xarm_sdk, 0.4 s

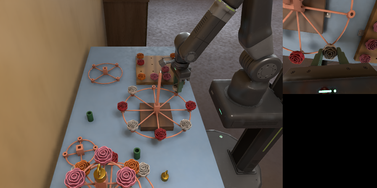R 359 -56 106, -1 0 -100, 22 -98 0, 40. Base. Camera 571 662 727, -4 -73 -68, -100 4 2
arm.set_servo_cartesian([359.5, -55.9, 105.8, -179.7, 0.4, 12.8])
arm.set_gripper_position(310)
base.move(0.0, 0.0, 0.0)

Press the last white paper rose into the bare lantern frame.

arm.set_servo_cartesian([359.1, -56.3, 90.5, -179.7, 0.3, 12.8])
arm.set_gripper_position(253)
base.move(-0.1, -0.2, 0.0)
